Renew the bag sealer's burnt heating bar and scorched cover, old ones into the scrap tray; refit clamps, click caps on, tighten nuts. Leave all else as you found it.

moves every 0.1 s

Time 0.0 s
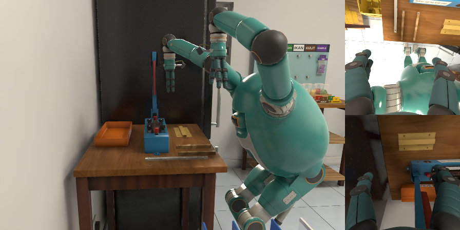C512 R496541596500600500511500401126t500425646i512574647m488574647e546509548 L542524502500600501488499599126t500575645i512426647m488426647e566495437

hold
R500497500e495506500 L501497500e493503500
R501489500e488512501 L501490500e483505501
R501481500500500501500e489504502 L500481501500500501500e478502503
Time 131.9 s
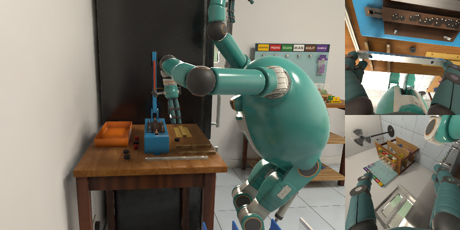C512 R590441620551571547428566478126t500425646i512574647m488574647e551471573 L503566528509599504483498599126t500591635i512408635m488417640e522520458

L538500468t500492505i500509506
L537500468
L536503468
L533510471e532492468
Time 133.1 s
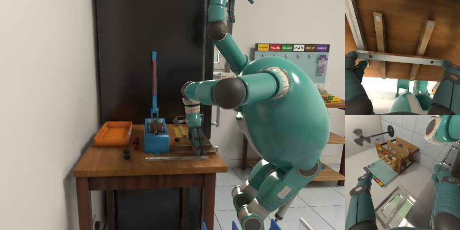C512 R590441620551572547428566478126t500425646i512574647m488574647e551471574 L524591510510599503483498599126t500592634i512407634m488417640e540526437

Lt500502498i500498499m500497498
Lt500503497i500496498m500496497
Lt500504496i500494497m500494497
Lt500505496m500489495
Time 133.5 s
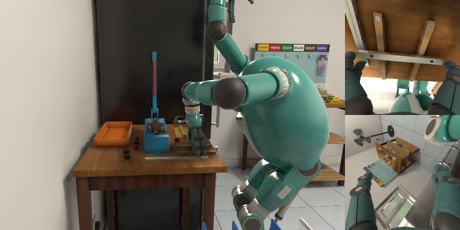C512 R590441620551572547428566478126t500425646i512574647m488574647e551471574 L524591510510599503483498599126t500595631i512403632m488412637e541526437

Lt500504497m500489495
Lt500503498m500492495
hold
Lm500498498
hold
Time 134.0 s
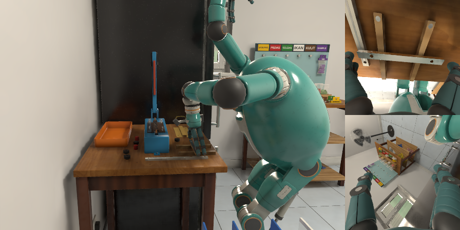C512 R590441620551571547428566478126t500425646i512574647m488574647e551471574 L524591510510599503483498599126t500599628i512401631m488402631e541526437

hold
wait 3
L500482500
L499463500
L498449501
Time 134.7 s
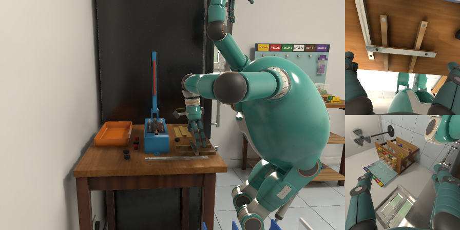C512 R590441620551571547428566478126t500425646i512574647m488574647e551471574 L523581510510599504483498599126t500599628i512401631m488402631e541523437

L493445504500501501500e496476506
L475459514500502503500e483485517
L457479524500503504500
L447495529499504505500
